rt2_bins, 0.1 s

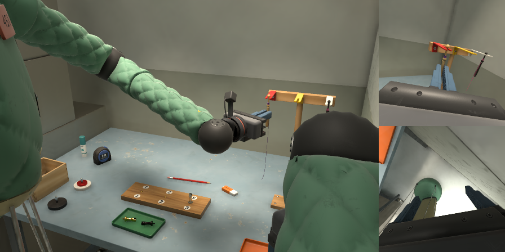R 418 -370 330, 0 0 -100, 0 -100 0, 110. L 770 166 350, 96 28 2, 28 -96 0, 6. Camera 171 -566 686, 41 84 -37, 90 -44 -1

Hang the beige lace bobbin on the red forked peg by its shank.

0 128 128 128 128 128 128 0 130 130 128 128 128 128 255
